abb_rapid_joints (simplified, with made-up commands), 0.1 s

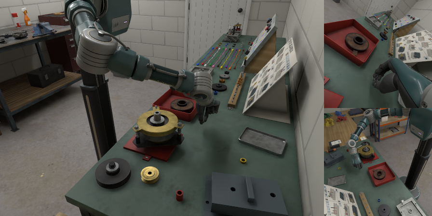R joints 69 44 -95 75 119 -50 -74, 550 -129 54, 0 2 -100, 6 100 2, 5, tips 15 36 125, 24 56 125, 7 55 125, -10 41 57, -21 40 52. Torso joints 826. Base. Camera 713 -849 534, -37 78 -51, 91 42 -2
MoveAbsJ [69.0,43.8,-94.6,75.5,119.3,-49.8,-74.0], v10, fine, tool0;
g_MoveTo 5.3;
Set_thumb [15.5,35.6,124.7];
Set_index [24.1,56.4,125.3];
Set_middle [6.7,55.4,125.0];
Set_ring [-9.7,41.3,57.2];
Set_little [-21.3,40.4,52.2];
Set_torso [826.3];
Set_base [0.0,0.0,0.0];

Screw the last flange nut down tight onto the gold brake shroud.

MoveAbsJ [70.4,44.9,-93.9,77.1,119.3,-52.3,-74.2], v80, fine, tool0;
g_MoveTo 0.0;
Set_thumb [16.0,44.9,121.4];
Set_index [22.9,51.4,123.5];
Set_middle [6.4,51.1,123.2];
Set_ring [-10.5,41.9,55.8];
Set_little [-20.9,40.2,52.4];
Set_base [0.1,-0.1,0.0];
